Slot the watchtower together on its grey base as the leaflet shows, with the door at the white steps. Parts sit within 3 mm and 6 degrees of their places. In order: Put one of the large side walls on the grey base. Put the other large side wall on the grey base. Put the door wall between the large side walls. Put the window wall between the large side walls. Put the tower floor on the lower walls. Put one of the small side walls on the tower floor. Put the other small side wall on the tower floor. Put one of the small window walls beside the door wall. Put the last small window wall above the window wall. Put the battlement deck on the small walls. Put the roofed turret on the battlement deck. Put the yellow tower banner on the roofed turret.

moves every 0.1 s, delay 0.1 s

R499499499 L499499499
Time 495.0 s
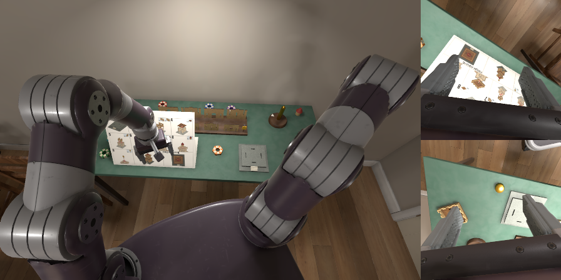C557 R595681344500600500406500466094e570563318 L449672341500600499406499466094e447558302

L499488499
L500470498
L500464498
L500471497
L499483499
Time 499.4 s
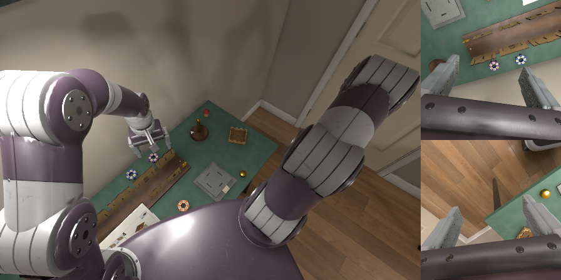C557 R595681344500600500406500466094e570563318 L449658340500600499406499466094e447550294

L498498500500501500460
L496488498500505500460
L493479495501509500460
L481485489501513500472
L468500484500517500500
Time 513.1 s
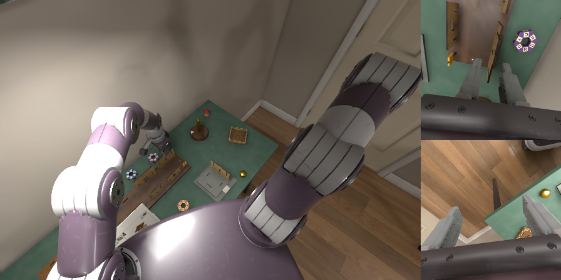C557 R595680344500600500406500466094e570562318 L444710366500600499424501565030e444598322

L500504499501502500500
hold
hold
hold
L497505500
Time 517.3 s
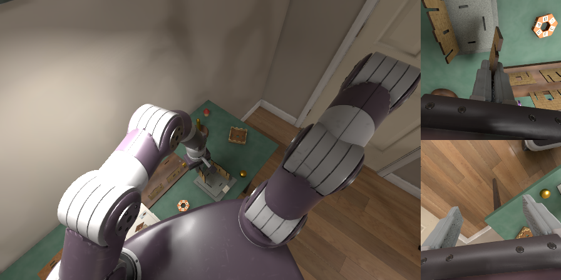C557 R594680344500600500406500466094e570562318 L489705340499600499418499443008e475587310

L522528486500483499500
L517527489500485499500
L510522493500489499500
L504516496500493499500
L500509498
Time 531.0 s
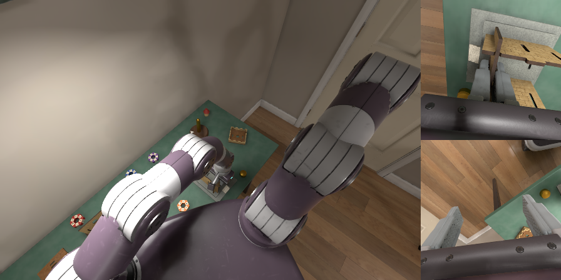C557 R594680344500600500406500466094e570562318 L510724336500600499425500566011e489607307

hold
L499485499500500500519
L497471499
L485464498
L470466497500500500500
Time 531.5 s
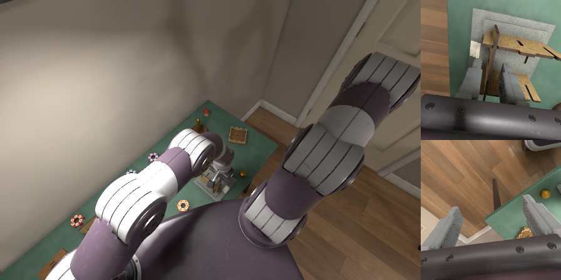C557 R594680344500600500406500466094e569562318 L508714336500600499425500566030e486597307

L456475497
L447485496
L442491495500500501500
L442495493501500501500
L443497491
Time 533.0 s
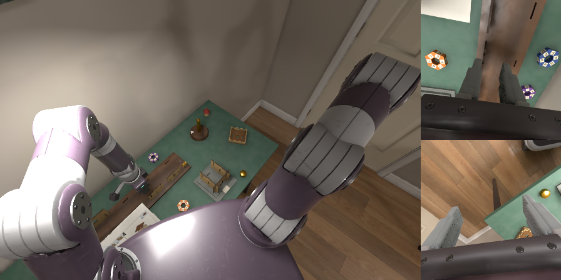C557 R595681344500600500406500466094e571563318 L424707319501600500425501566030e427581306

L447503473e456501487
Re498502499 L448504470500500501500e457504480
Re500499501 L448503470e458504477
Re501499502 L449504468e459505475
L451505468
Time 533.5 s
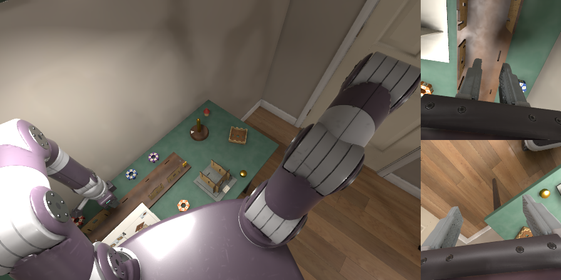C557 R595680344500600500406500466094e571562318 L397708306500600500425500567030e405582295

L455506470
L460507472
L472507478
L481507484499500501500
L491505491
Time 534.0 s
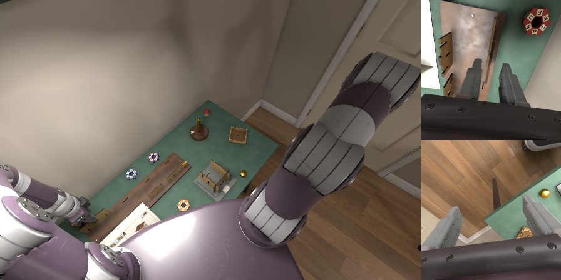C557 R595680345500600500406500466094e571562319 L380712294501600501425500567030e393586285

hold
hold
hold
hold
hold
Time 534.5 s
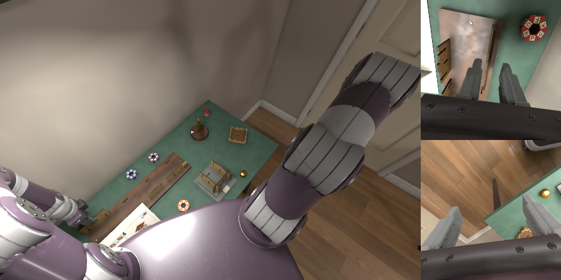C557 R595680344500600500406500466094e571562318 L379712293500600500425500566030e392587284

L502505499
L504512499500499500500
L504520499
L501525499
L500522499
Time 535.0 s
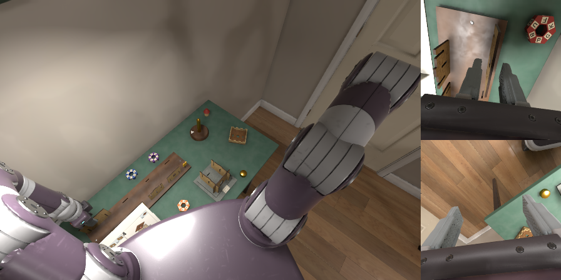C557 R595680344500600500406500466094e571562318 L381720293500600500425500566030e390594286

L500516499
L500507499
hold
L500499499
hold
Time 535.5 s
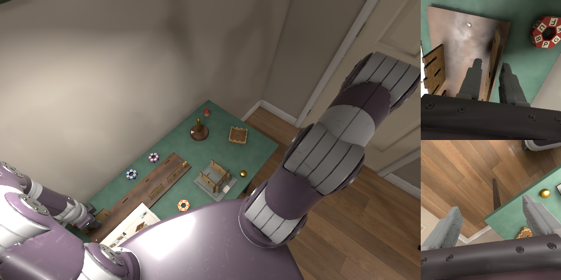C557 R595680344500600500406500466094e571562318 L381725293500600500425500566030e390598287

L500500499500500500470
hold
hold
hold
hold
hold
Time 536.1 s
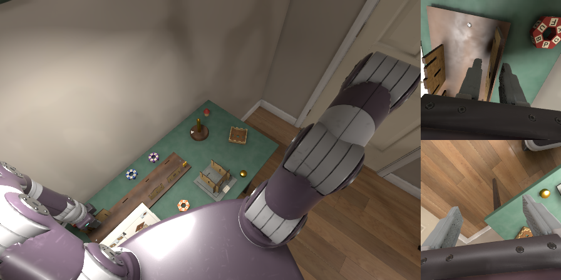C557 R595680344500600500406500466094e571562318 L381725293500600500425500566012e390599287

hold
hold
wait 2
L502486500
L506473502
Re500501500 L521471509e515471511
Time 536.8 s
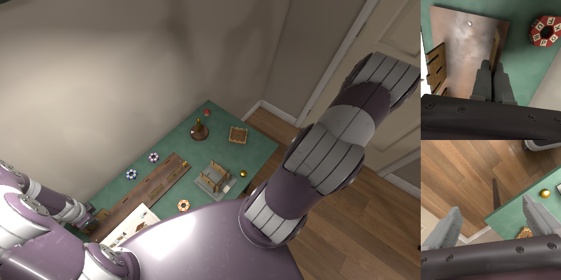C557 R595680344500600500406500466094e571562318 L382719294500600500425500566008e392593287

L537475517e527474518
L546478522e537478519
L548482523e541483517
Re500500499 L549484523500500499500e542484519
L548484523
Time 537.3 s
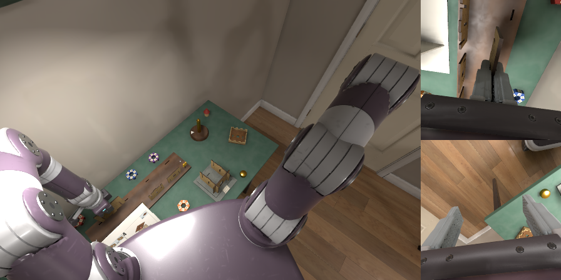C557 R595681344500600500406500466094e570563318 L404709304500600500425500566008e408583297

L548484524
L548485524
L548485525
Re500500501 L548484525e545488504
L549484525e545489496
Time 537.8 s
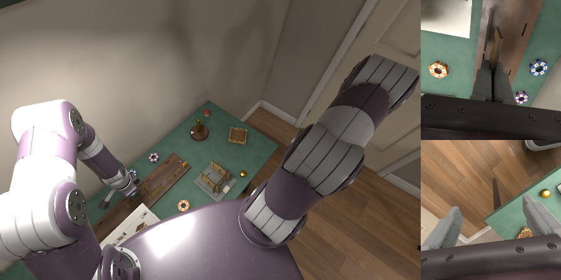C557 R595681344500600500406500466094e570563318 L429702316500600500424500566008e431575307

L547483524
L549484522
L550486522
L550486523
L549486522500500498500
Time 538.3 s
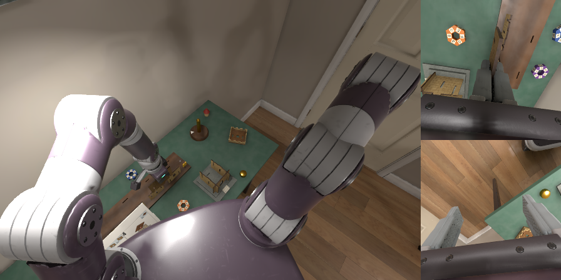C557 R595680344500600500406500466094e570563318 L454694330499600500425499566008e452571306

L548485522
L549485522
L549487522
L549491522
L548500522
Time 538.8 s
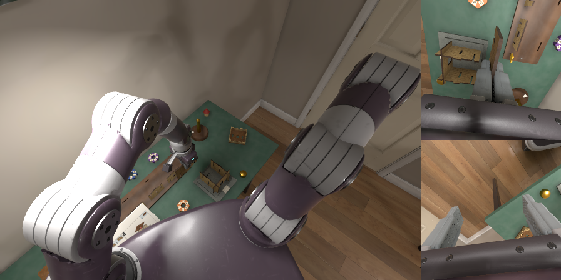C557 R594680344500600500406500466094e570562318 L480687342499600500424499566008e466572306

L545510520500500499500
L535523515500500500500
L522531510
L510529504
L504522501
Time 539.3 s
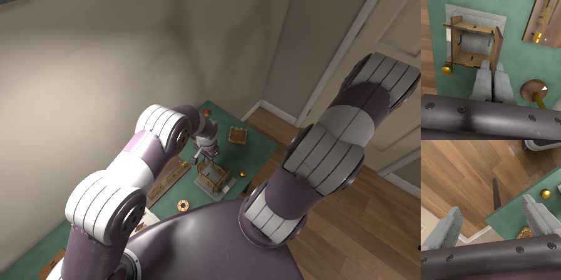C557 R594680344500600500406500466094e570562318 L495699349498600499424500565008e476587310

L501512499500500499500
hold
hold
L499499498
hold
L499501498
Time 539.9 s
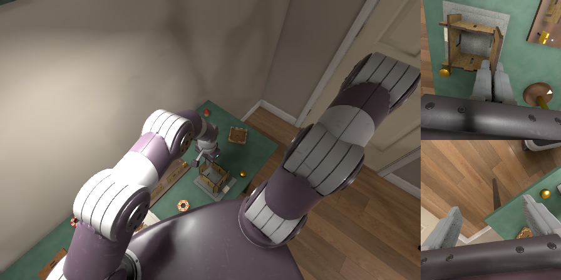C557 R594680344500600500406500466094e570562318 L495702350499600499424500565008e476590311

L499503498
L499505498501500500500
L500505498
L500505498
L499503499
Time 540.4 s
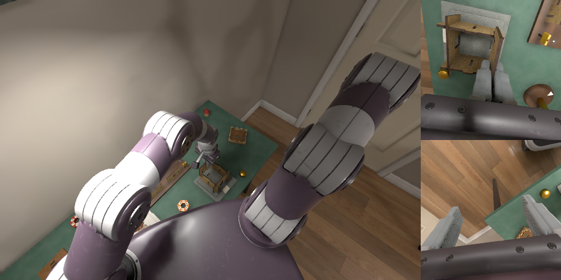C557 R594680344500600500406500466094e570562318 L496705349499600499424500565008e477592312

L499501499
hold
hold
hold
L499509499
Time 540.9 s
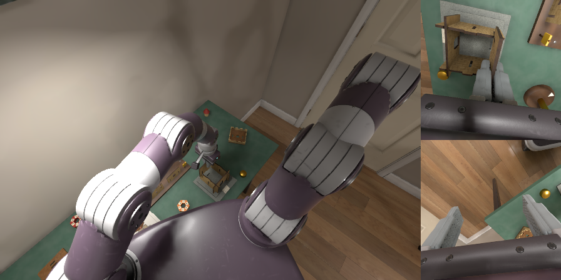C557 R594680344500600500406500466094e570562318 L495705349499600499424500565008e477592312

L499520499
L499528499
L499530498
L499525498
L499517498
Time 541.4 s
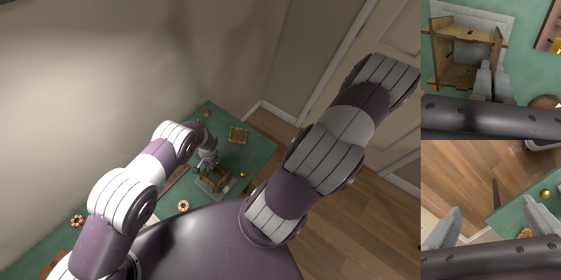C557 R594680344500600500406500466094e570562318 L495719349499600499424500565008e478604314

L499508498
hold
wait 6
L499500498
L499502498
L499504498
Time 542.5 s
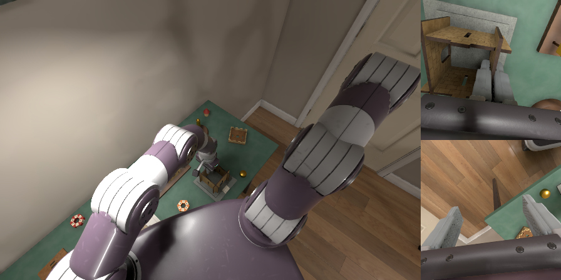C557 R594680344500600500406500466094e570562318 L495721349499600500424500565008e478607314

L499505498
L499507497
L498504497499500500500
hold
L498499498
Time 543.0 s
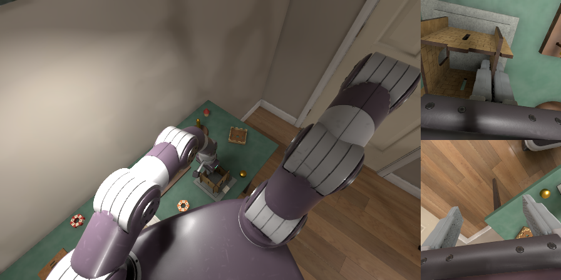C557 R594680344500600500406500466094e570562318 L495724349500600500424500566008e478609314

hold
hold
L499499497500500501510
L499499497500500501503
hold
hold
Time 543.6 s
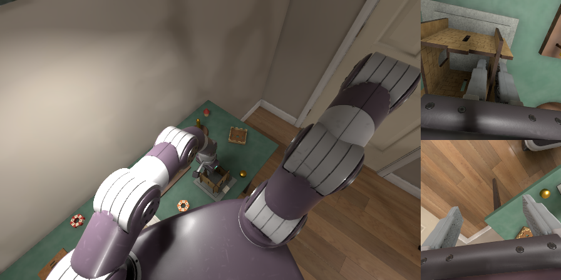C557 R594680344500600500406500466094e570562318 L495724349499600500424500565011e478608314

hold
hold
hold
L499486499500500500532
L497472498
L489463495
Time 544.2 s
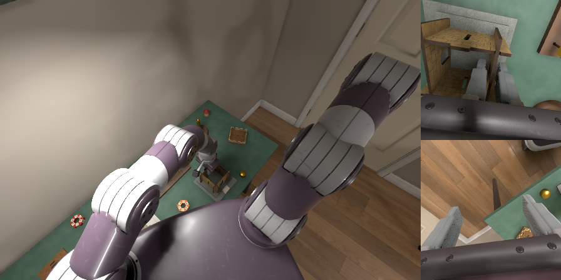C557 R594680344500600500406500466094e570562318 L495718348499600499424500566043e478603313

L478462491
L464472486500499500500
L454485482
L449494479
L448497478500499500500
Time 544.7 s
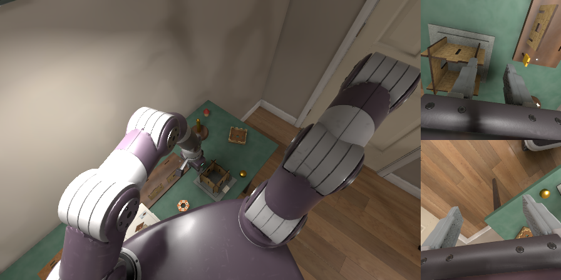C557 R594680344500600500406500466094e570562318 L476706342500600500424500565043e466587312

L449500477
L449502475
L450503475499499501500
L450503475
L450504474500499501500
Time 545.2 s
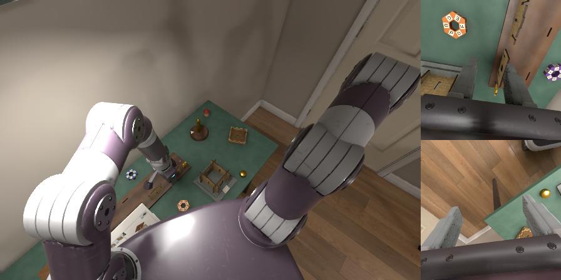C557 R595680344500600500406500466094e570562318 L450707329501600500423501564043e449583311

L450506472
Re500500501 L452506471500499501500e462504488
L452506471
L452506471500499500500
L453506471
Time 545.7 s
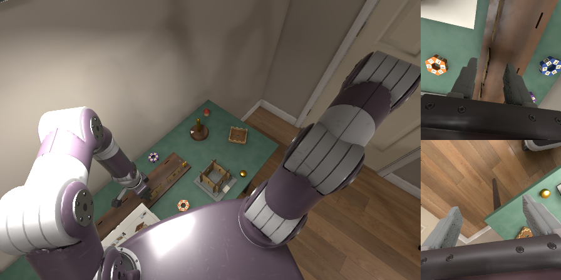C557 R595680344500600500406500466094e570562318 L426710314500600500422500563043e427584307

L452506471
L452506471500499501500
L453507469
L454507468499499501500
L453507467
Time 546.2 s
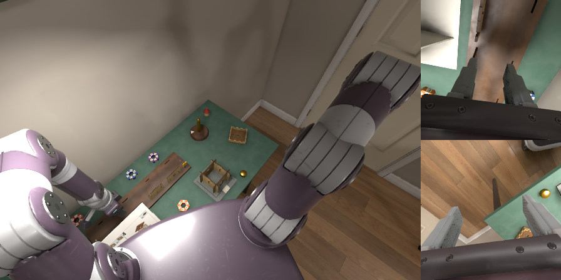C557 R595680344500600500406500466094e571562319 L403715298501600500422501562043e406588293

L454507467499499502500
L455507466
L456507465499498501500
L456508464
L457508463e471509467
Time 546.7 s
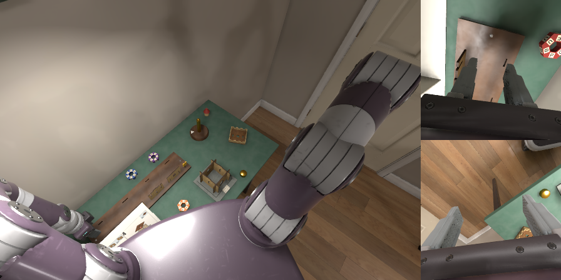C557 R595680345500600500406500466094e571562319 L380719280501600500420501560043e386593277

L457508463
L458509462500499501500
L459510462
L459510461499499501500
L462510464499499501500
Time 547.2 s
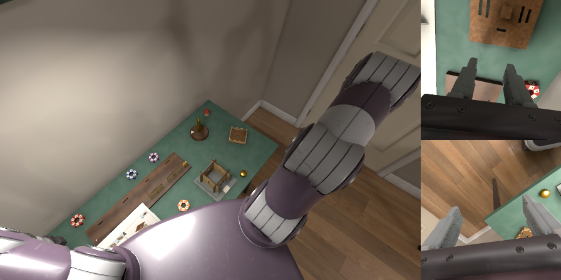C557 R595680345500600500406500466094e571562319 L361725261501600500420500560043e369598260

L467510468
L474509476
L482508484501499500500
L491505491
hold
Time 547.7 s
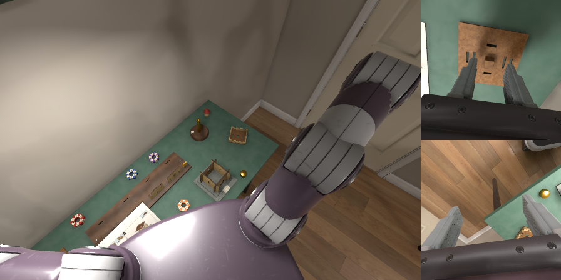C557 R595680345500600500406500466094e571562319 L350730250501600500419500559043e365605250

hold
hold
hold
hold
L502500501
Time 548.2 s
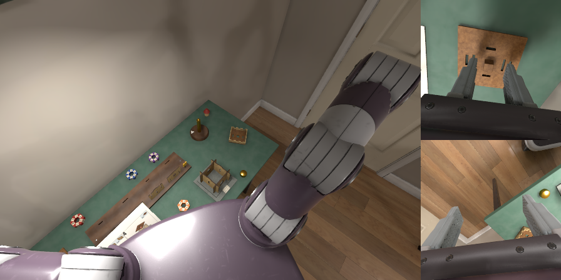C557 R595680345500600500406500466094e571562319 L349730250500600500419500559043e365605250

hold
hold
hold
L503505501
L506511502500499500500
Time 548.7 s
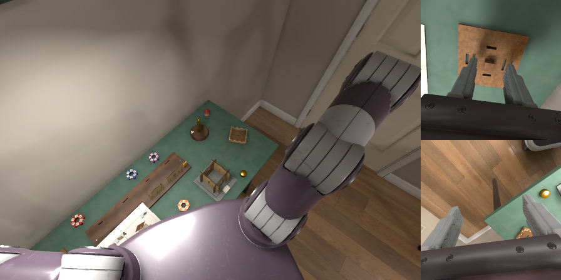C557 R595680345500600500406500466094e571562319 L350731251500600500419500559043e365605250

L505515502
L501516501
L500511500
hold
L501499499
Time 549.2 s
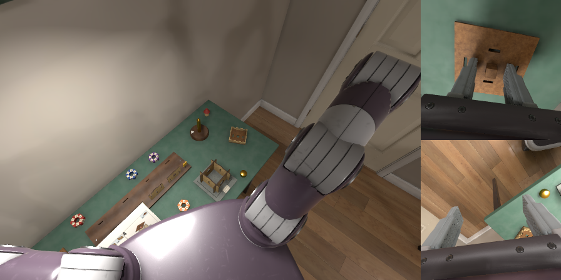C557 R595680345500600500406500466094e571562319 L351737251500600500418500558043e365612251

hold
hold
hold
L500499500500500500460
L500499500500500500460
L500499500500500500478
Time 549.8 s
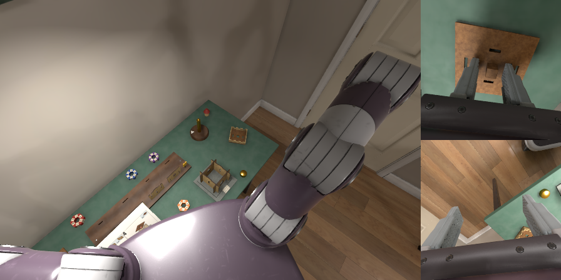C557 R595680345500600500406500466094e571562319 L351737251500600500418500558015e365611251

hold
hold
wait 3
L503486502
L506473507
L513468520
